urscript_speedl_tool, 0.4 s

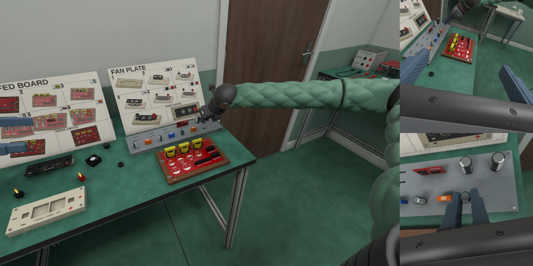R 21 467 739, -34 78 52, 84 0 55, 15. L -400 263 354, 84 27 48, 51 -4 -86, 110. Base. Camera 543, 0 59 80, 100 0 0

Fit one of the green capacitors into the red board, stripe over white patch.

speedl(in_tool([-0.113, -0.143, -0.117, 0.00, 0.00, 0.00]), a=5) # right
rq_move(255) # right
speedl(in_tool([0.000, 0.001, -0.001, 0.00, 0.00, 0.00]), a=5) # left
rq_move(0) # left
set_base([0.000, 0.000, 0.000])
